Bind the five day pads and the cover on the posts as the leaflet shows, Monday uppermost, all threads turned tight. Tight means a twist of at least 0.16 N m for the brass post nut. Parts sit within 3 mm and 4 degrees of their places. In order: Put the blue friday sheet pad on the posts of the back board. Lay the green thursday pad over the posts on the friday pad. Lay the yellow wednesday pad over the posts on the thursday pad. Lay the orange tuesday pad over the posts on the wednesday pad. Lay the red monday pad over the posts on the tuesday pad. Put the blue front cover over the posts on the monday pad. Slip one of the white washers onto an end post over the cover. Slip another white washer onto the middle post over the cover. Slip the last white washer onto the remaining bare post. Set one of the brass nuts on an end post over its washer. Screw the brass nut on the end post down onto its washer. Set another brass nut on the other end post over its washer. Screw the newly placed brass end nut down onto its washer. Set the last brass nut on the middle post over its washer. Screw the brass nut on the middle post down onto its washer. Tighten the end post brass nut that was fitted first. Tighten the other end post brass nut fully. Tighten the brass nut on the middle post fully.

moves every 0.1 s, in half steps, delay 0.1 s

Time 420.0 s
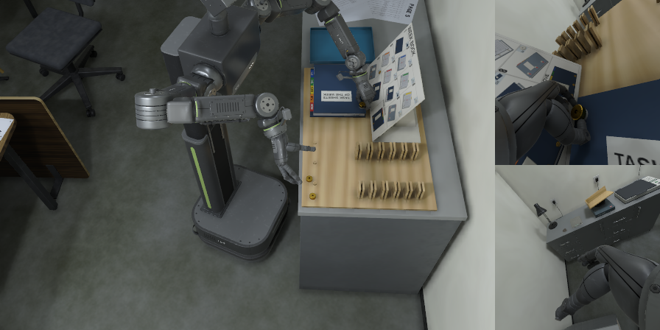C555 R517777436583553481456541420081t513490603i518589604m503590605r489590602l476588586e419732454 L590895588501600499454502589015t514481591i514441592m506464555r492466550l482466544e542803651

Lm500500505
Li500500499m500499504r500500502
Lm500499503l500500502
Lt500496500i500505500r500500503l500500502
L497500500500504500500t500495499l500500502
L497500500500506500500t501496500i501505500
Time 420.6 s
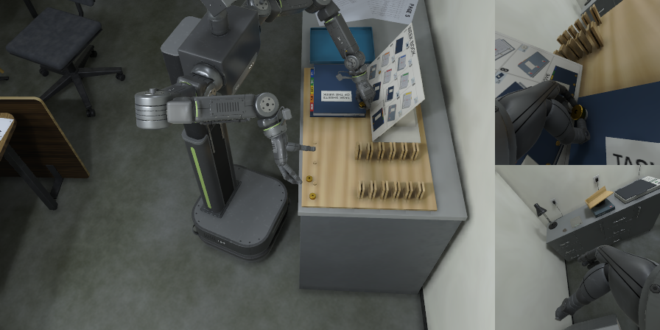C555 R517777436583553481456541420081t513490603i518589604m503590605r489590602l476588586e419732454 L590895588501600498453502588014t514479591i514442592m506463562r492467554l482467549e542802651

L497500500500510500500t500499499i500502499
L499500502500524500500t501495498i501506497m500500498r500499498l500499498
L499500502500554500500t501491496i502510495m500500497r500500497l501500498
L497498500500584500500l501500498
L496498499500608500500t500490496i502511495m500500497r500500498l501500498
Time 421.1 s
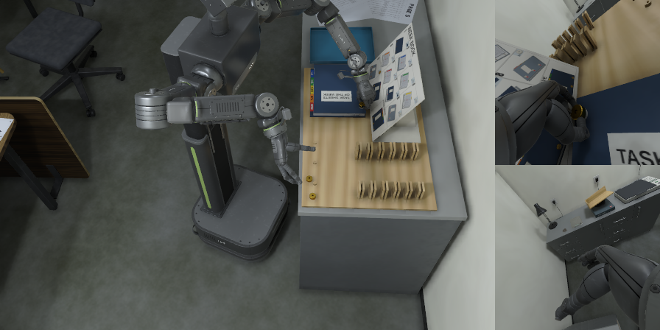C555 R517777436583553481456541420081t513490603i518589604m503590605r489590602l476588586e419732454 L590895588501600499465501594010t515477590i514444592m506463560r492466553l482467549e541805650

L496498499497622500500r500500498
L496498499497628500500m500500497r500500498l500500498
L496498499497626500500r500500498l500500498
L496498499500594500500
Lm500500498r500500498l500500498
